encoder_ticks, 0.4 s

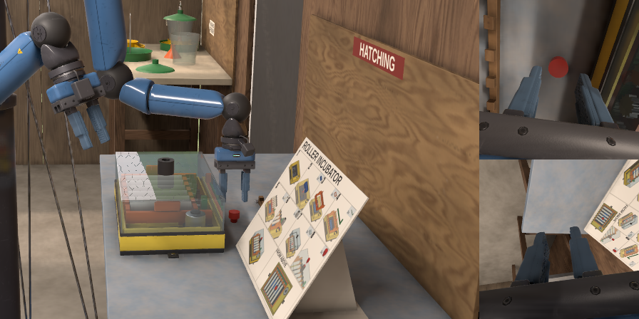R joints -11 -8 138 0 -104 29, 428 -148 303, 44 9 -90, 25 94 21, 29. L joints 23 0 89 7 -86 113, 427 333 65, 9 -9 -99, -70 -72 0, 44. Torso joints 827. Base. Camera 1508 -1223 710, -54 79 -28, 82 58 5
1924,1960,3616,2049,869,2373,29,2309,2049,3060,2127,1068,3330,44,827,0,0,2048

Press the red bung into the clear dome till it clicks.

1924,1960,3616,2049,869,2373,29,2304,2055,3019,2128,1110,3330,44,827,0,0,2048
